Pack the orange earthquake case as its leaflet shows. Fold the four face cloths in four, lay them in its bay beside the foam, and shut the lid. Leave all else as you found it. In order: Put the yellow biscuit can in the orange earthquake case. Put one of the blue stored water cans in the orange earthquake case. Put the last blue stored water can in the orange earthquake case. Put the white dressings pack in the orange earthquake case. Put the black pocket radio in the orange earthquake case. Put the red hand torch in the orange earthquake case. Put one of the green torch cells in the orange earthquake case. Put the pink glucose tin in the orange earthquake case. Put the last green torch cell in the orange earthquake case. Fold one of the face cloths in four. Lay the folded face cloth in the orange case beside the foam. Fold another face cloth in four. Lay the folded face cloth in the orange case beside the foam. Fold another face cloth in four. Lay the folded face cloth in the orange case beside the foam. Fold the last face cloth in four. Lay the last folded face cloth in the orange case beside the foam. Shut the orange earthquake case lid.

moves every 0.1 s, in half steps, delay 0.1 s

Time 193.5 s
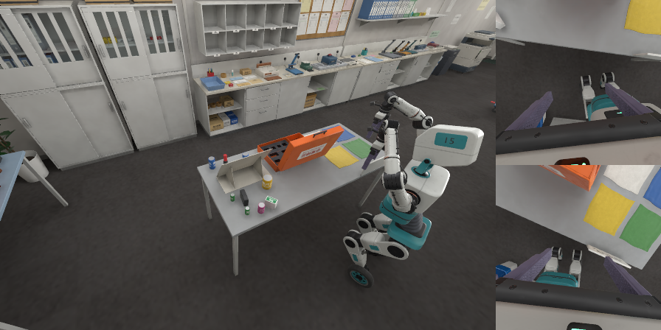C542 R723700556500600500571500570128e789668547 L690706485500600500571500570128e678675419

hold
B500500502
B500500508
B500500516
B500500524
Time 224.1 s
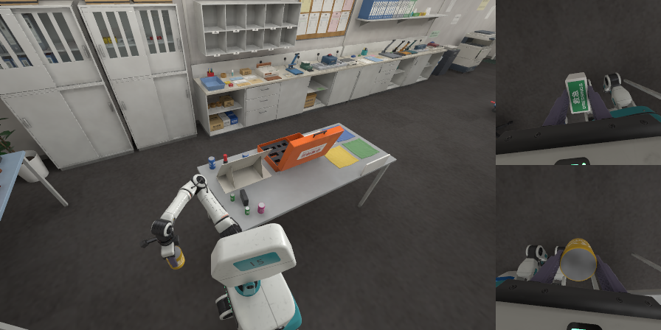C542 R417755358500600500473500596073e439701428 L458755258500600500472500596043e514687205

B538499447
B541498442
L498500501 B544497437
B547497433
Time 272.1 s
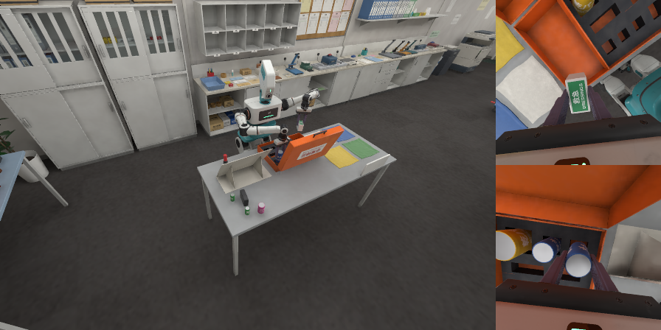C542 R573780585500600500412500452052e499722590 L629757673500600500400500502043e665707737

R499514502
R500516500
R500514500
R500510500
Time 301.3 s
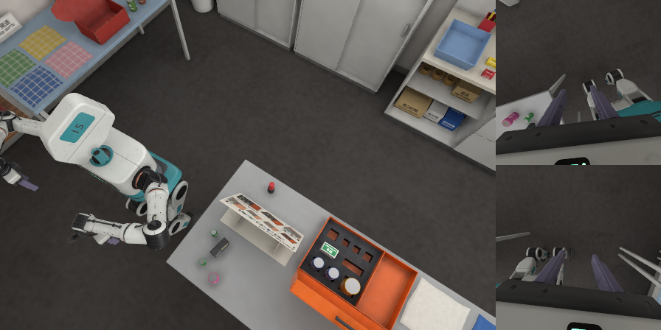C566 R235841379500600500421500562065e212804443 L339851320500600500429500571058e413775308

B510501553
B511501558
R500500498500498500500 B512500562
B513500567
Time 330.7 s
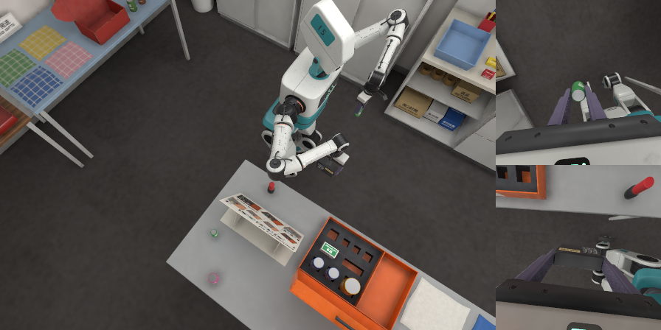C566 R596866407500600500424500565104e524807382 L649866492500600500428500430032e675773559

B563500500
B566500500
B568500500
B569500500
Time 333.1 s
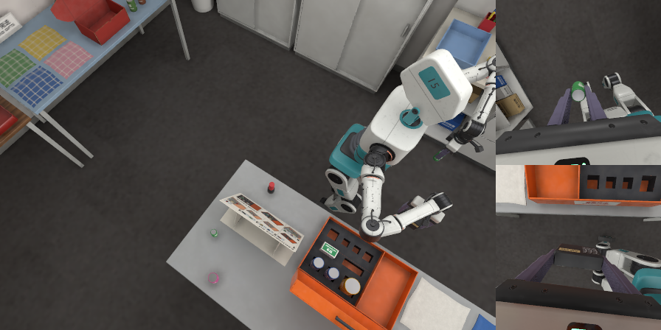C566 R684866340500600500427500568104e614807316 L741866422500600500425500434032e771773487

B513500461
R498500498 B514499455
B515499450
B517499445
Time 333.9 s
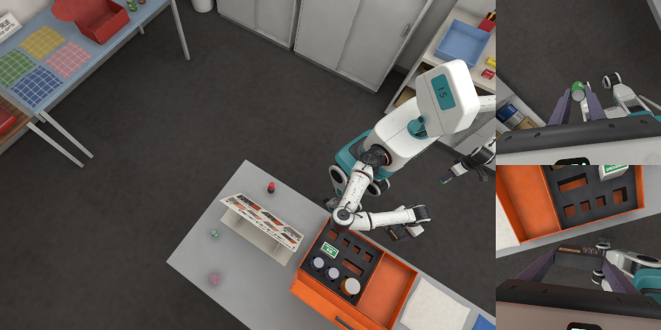C566 R660866327500600500452500588104e587807326 L740866388500600500408500460032e788773443

B523498424
B524498421
R500498502 B525498419
B525498418
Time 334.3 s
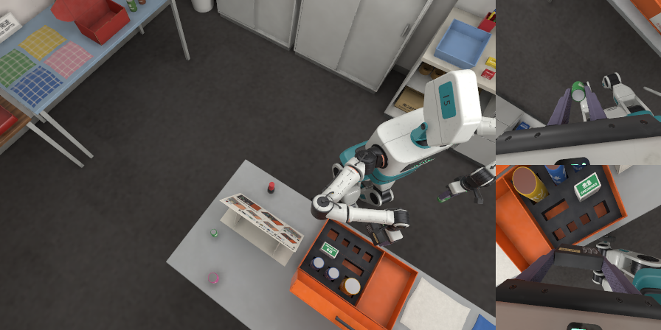C566 R639866324500600500474500597104e568807339 L731866364500600500401500483032e791773407

B525498417
B525498417
B526498417
B526498417
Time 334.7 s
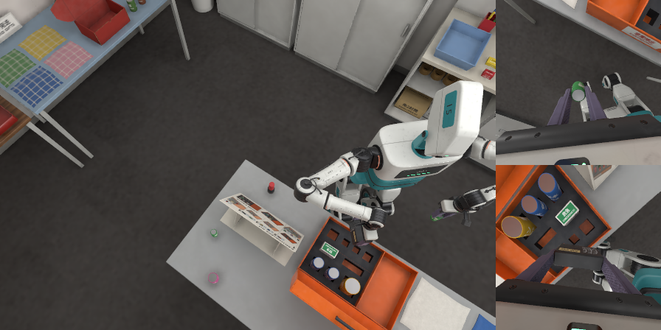C566 R617866325500600500500500600104e552807358 L716866341500600500400500508032e785773367

B525498418
B524498420
B523499422
B523499425
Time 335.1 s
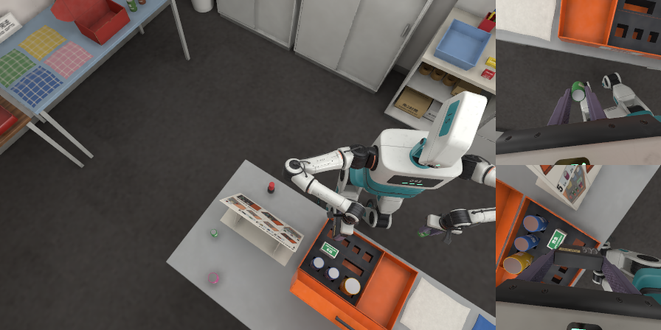C566 R596866332500600500524500597104e542807380 L696866322500600500405500533032e769773331

B522499428
B521498432
B520499436
R500498500 B518499440
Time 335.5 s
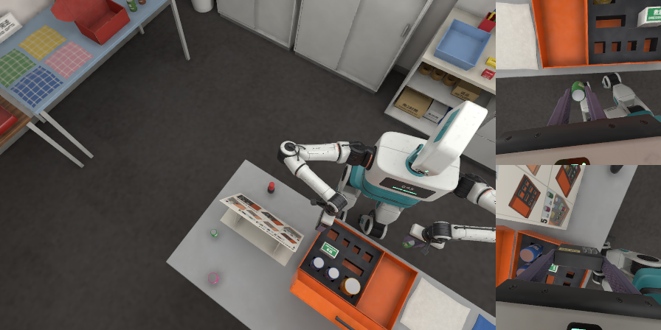C566 R580866342500600500545500589104e537807401 L675866311500600500415500552032e748773303

B516499445
B515499451
R500500500 B513500457
B512500463
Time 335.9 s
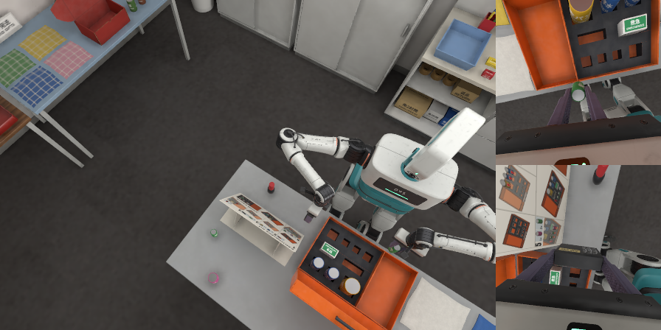C566 R570866352500600500559500581104e537807418 L659866306500600500424500565032e728773285

L502500500 B510500469
B508500475
B505500482
R502498498 L502498500 B503500489
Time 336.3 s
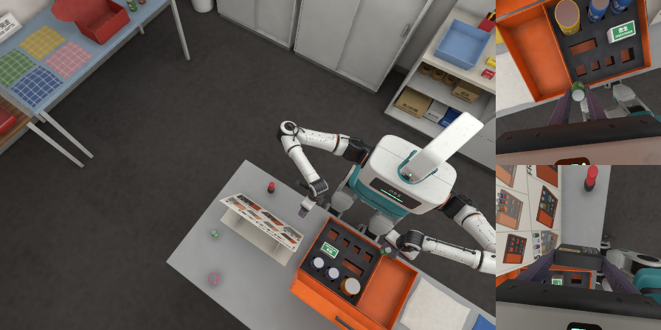C566 R565866357500600500566500575104e538807427 L649866304500600500431500572032e715773276

B501500495
hold
hold
R512500488500508500500 L507500497
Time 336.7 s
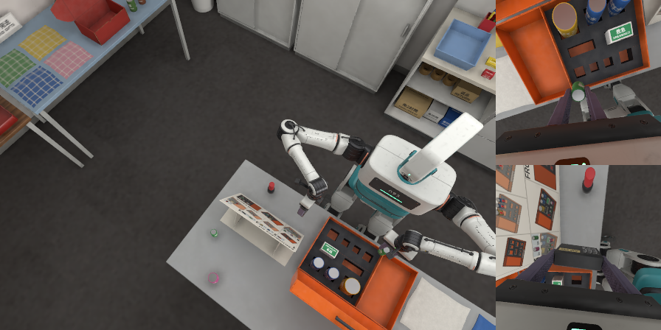C566 R564866358500600500567500574104e539807428 L648866304500600500432500573032e713773274

R525502474500516500500 L512502492500502500500
R537502460500524500500 L519502485
R545502451500530500500 L523502482500502500500
R548504447500534500500 L526502480500504500500
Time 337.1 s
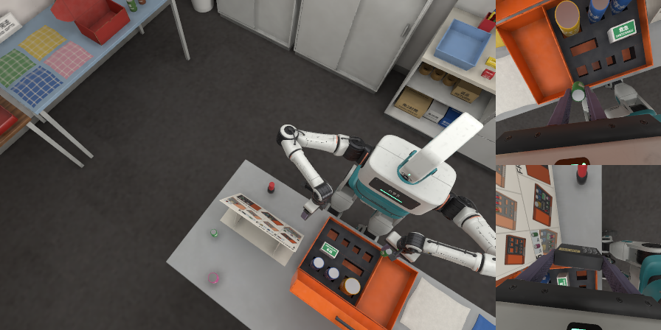C566 R570867352500600500577500564104e537805421 L651867301500600500432500574032e716775274

R548504445498534500500 L527504482
R550504448498534500500e509478426 L525504484500502500500
R550502448498534500500 L525502482498504500500
R548502447498532500500 L526502480
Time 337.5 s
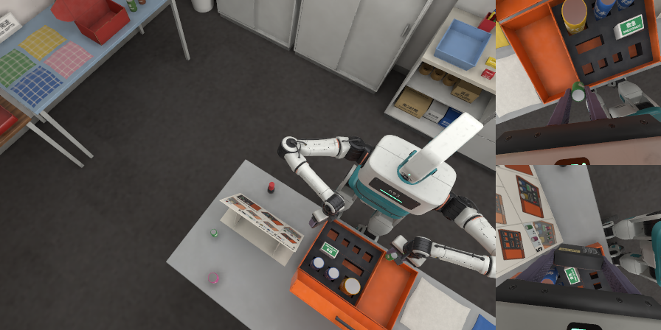C566 R581868340500600500591500542104e538801403 L657867297499600500434499575032e724778273

R548504447500532500500 L525502482500502498500
R548504447500534500500 L525502482500504498500
R550504448498534500500 L525502482e536510504
R550504448498534500500 L523504482500502500500e534512506
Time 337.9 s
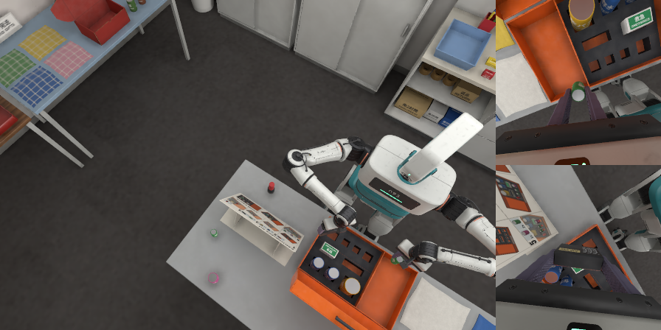C566 R591869328500600501598500518104e542798386 L662868293500600500436500577032e731782273

R548506447498534500500 L523502482500502500500
R546510447498532500500 L525502482500504500500e535528500
R546514447498532500500 L525502482e535536498
R544518447500534500500 L525504482498502500500
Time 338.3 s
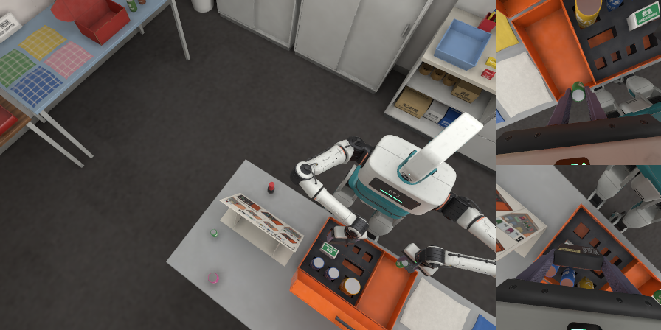C566 R602871316500600500600501492104e549796372 L668869289500600500438500579032e739786274

R544518447500534500500 L525504482498504500500
R544518447498532500500 L525502484
R544518447498532500500 L525502482500502500500
R544520447498534500500e549504454 L525504482500504500500
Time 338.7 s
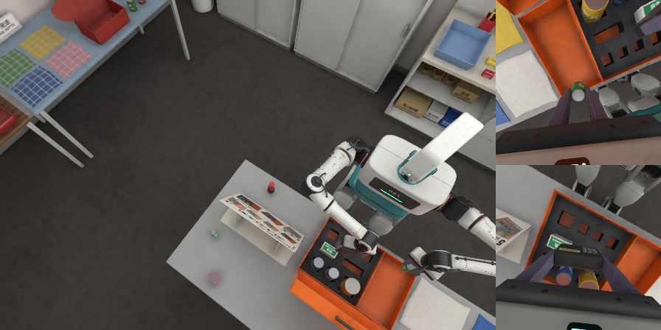C566 R611876304500600501594501467104e559798359 L673870285500600500440500580032e746792275

R544522447498532500500 L525504482e527536507
R539530452498528500500 L525502482500502498500
R531542459498522500500 L525502482500502498500
R521552471498514500500 L521502483500504500500
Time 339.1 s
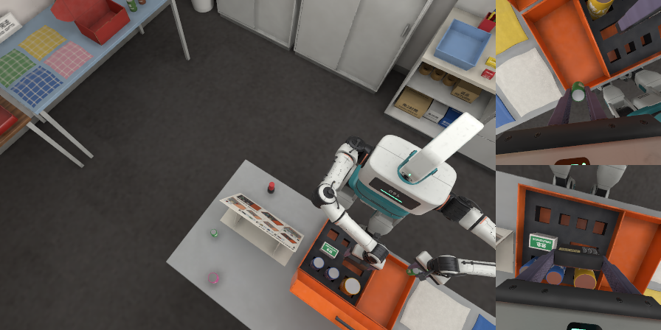C566 R620882293500600501584501446104e569800348 L679871281500600500442500581032e753799276

R511556486500508500500 L519502485
R505550495 L516502489498502500500
R502538498 L512500492
R500520500
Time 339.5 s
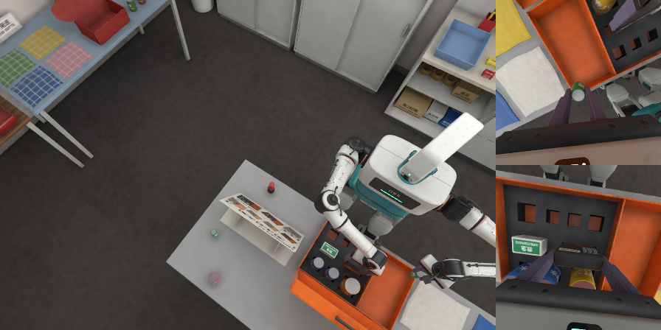C566 R622893290500600501581501441104e574807344 L683871278500600500443500582032e758803279

L502498498
hold
hold
R498502498
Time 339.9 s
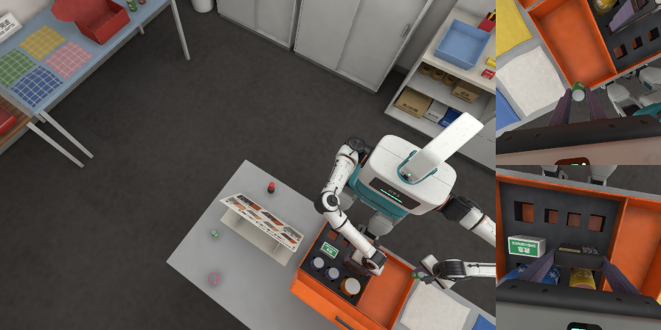C566 R622895290500600500581500442104e574809344 L683871278500600500443500582032e758803279

R499508496
R498514498
R500518500
R500516500
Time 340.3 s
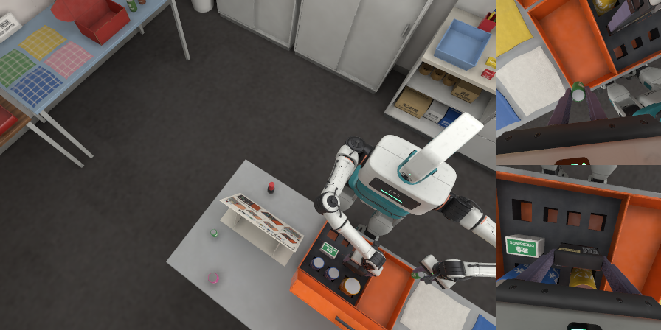C566 R622898289500600500581501442104e574810344 L683871278500600500443500582032e758803279

R500510500
hold
hold
hold
R500506500
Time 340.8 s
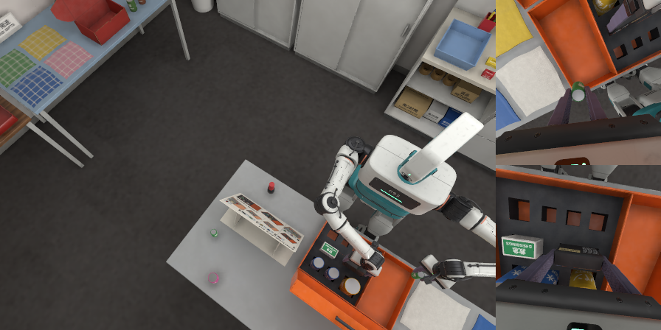C566 R622900289500600500581500442104e574811343 L683871278500600500443500582032e758803279

R500514500
R502522500 L500500500
R500524500
R500520500
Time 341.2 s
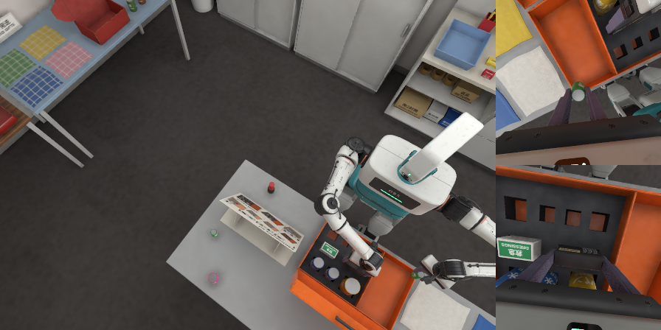C566 R622903289500600501581501442104e575813343 L683871278500600500443500582032e758803279

R500514500
hold
hold
R500502502500500500500
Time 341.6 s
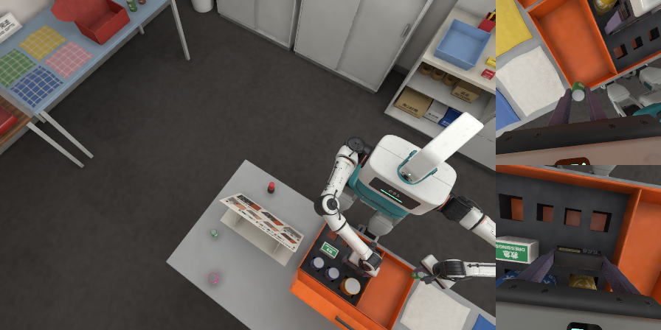C566 R622906289500600500581500442104e575815343 L683871278500600500443500582032e758803279

hold
R500502500500500500514
R500502500500500500513
hold
hold
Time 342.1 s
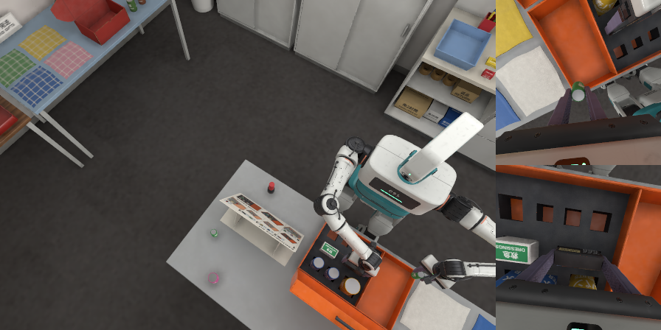C566 R622906289500600500581500442104e575815343 L683871278500600500443500582032e758803279

hold
hold
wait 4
R500478500
R500454500
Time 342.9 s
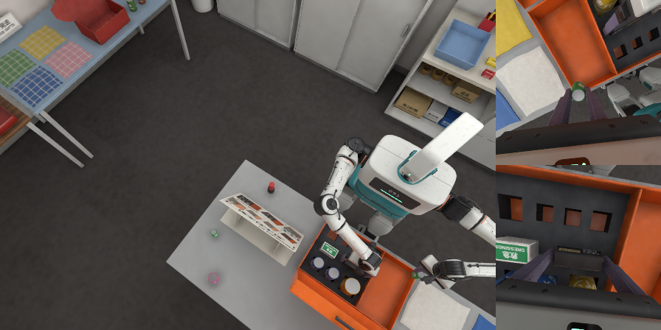C566 R622906289500600500581500442117e575815343 L683871278500600500443500582032e758803279

R498434502
R494426509502498500500
R483434526502486500500
R470450542500472500500
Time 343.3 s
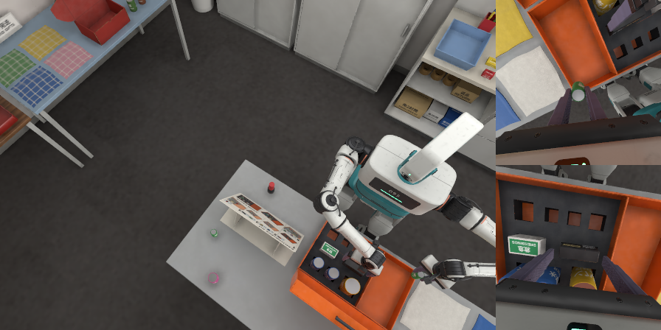C566 R621893290500600500581500442117e573808345 L683871278500600500443500582032e758803279

R461460552500466500500
R458466558502464500500
R455470559502464500500
R453476561502464500500
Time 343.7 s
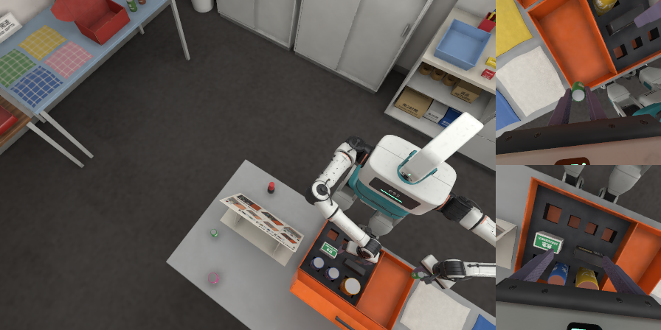C566 R614883301500600499593500463117e562801354 L683871278500600500443500582032e758804279

R447484562502464500500
R440492563502464500500e450494566
R436498564502464500500e451496573
R436500564502464500500e452502579
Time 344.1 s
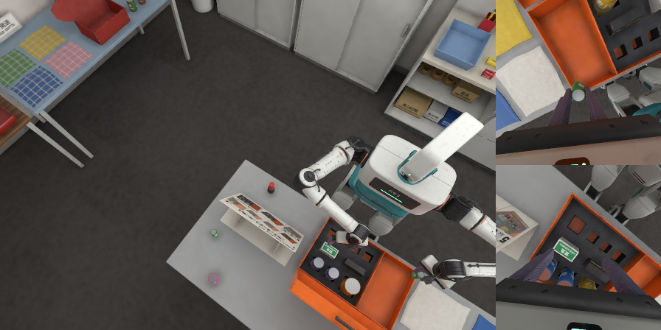C566 R602880314500600499599500490117e551799368 L683871278500600500443500582032e758804279

R436500564502464500500e458506580
R438500564502464500500e463508583
R438498562502464500500e467512588
R436498564502464500500e474512589
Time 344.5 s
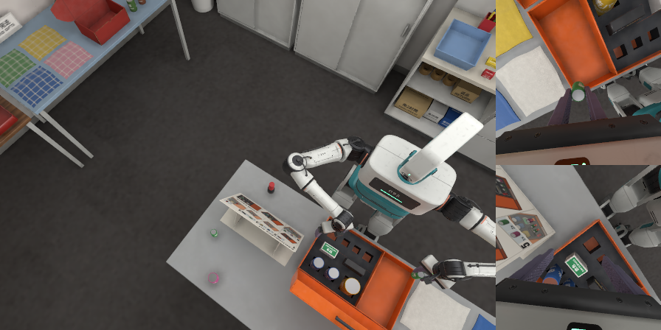C566 R589879329500600499598500518117e541800386 L683871278500600500443500582032e758804279

R436500564502464500500e480512592
R438500564500464500500e488512595
R436500564500464502500e493516596
R436498564502464502500
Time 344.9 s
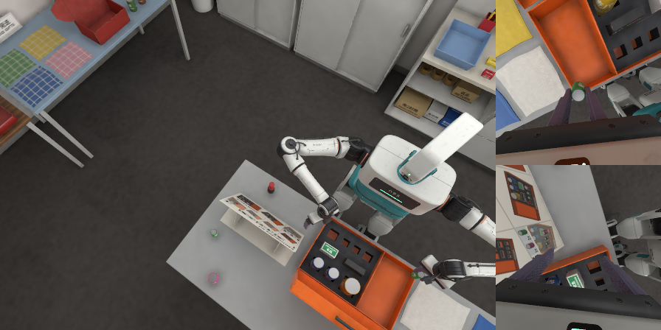C566 R575879343501600499590500544117e537803408 L683871278500600500443500582032e758804279

R438498564502464500500
R436498564502464500500
R436500564502464500500
R436500562502464502500
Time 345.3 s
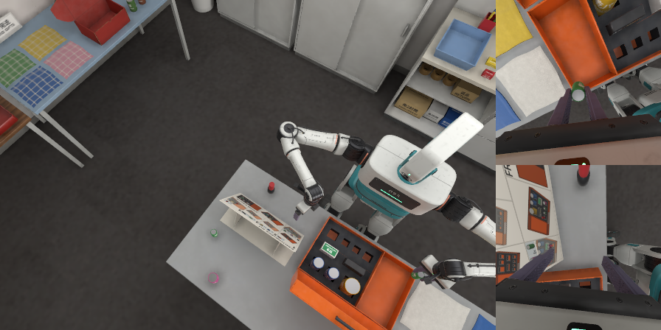C566 R561879357500600499574500567117e538809429 L683871278500600500443500582032e758804279

R436498562502464502500
R436498564502464500500
R438502564502464500500
R438508564502464500500
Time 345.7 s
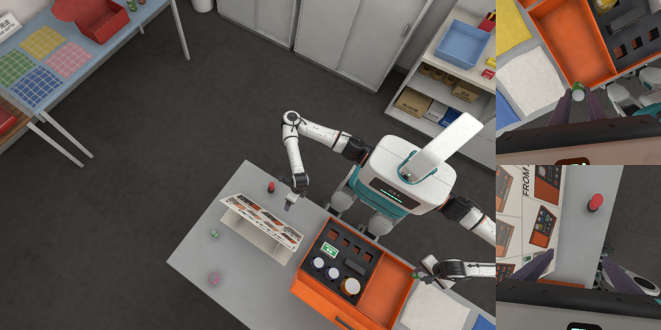C566 R547879371500600499553500585117e545814447 L683871278500600500443500582032e758804279

R436512562500466502500
R436514562500468502500
R443514557502472500500
R448514552502476500500e522516524
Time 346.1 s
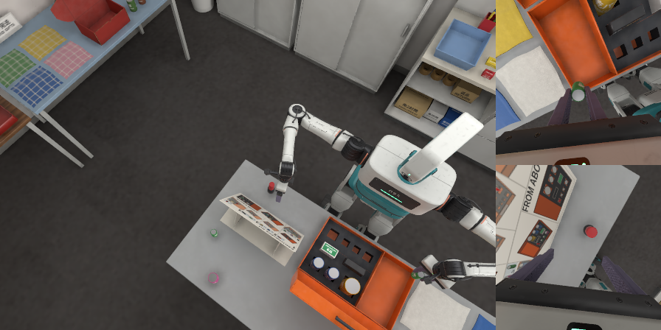C566 R534881385500600499530501595117e553819459 L683871278500600500443500582032e758804279

R458512541502480502500e517516519
R469508529502484502500
R483504515
R495502505500498500500
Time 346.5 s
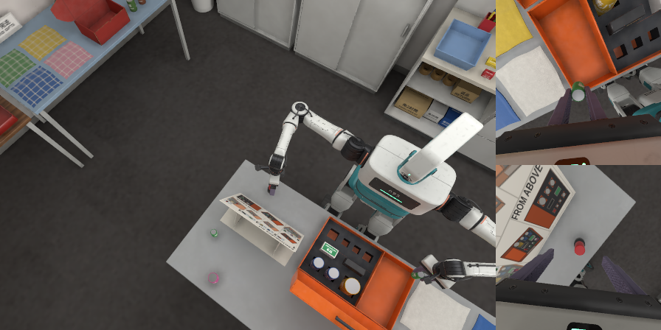C566 R525883395500600500514500599117e556821463 L683871278500600500443500582032e758804279

R500500500
hold
hold
hold
R500514500500500500460
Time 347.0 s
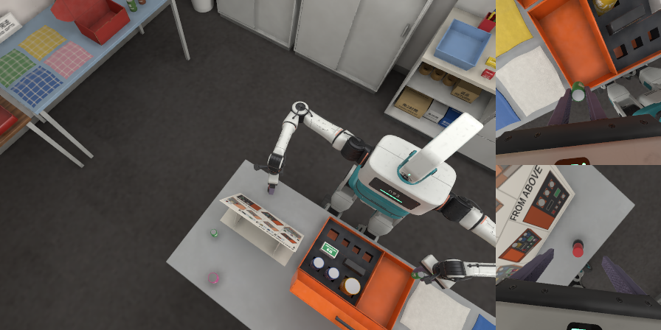C566 R524884395500600500513500599117e556821463 L683871278500600500443500582032e758804279

R500530500500500500460
R500544500500500500460
R498554500
R498558500500500502460
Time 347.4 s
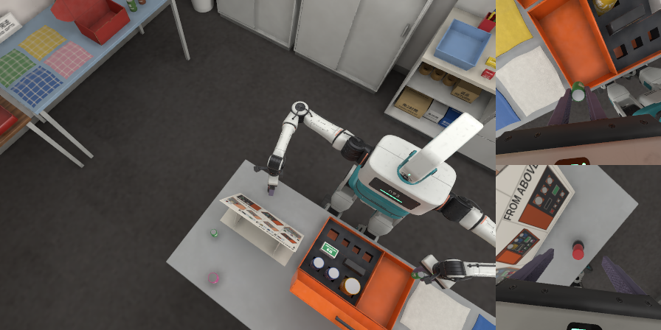C566 R524889395501600500513500599114e556821463 L683871278500600500443500582032e758804279

R500556500500500502464
R500544500
R500530500
R500516500
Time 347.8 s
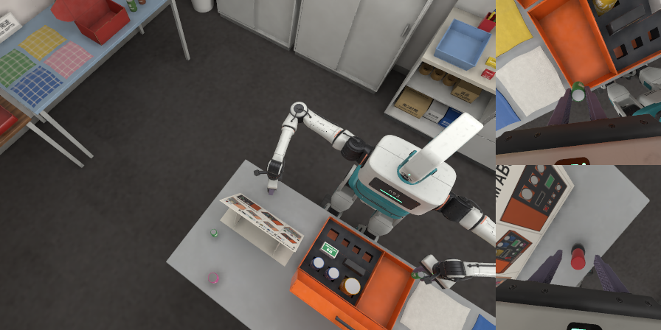C566 R524901395500600500513500599074e556820462 L683871278500600500443500582032e758804279

R500504500
hold
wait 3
R500500500500500500460
R500500500500500500460
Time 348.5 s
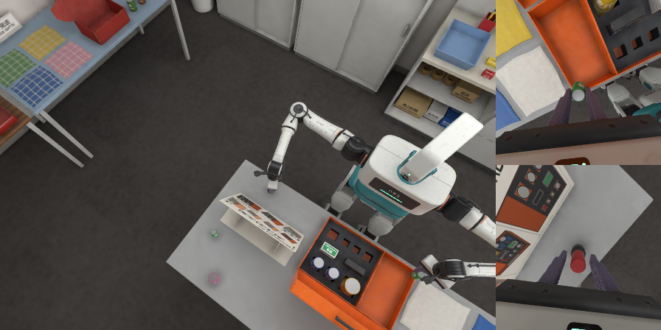C566 R524903395500600500513500599056e555820462 L683871278500600500443500582032e758804279

R500500500500500500460
R500500500500500498460
R500500500500500498467
R500500500500500500500
